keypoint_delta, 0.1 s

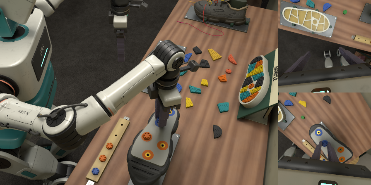R 82 698 531, 0 100 0, 28 1 -96, 24. L -56 712 904, 0 100 0, 1 0 -100, 128. Base. Camera 897, 2 74 68, 100 -2 0

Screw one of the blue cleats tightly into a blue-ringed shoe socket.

R501503500510500493488500506 B500500500
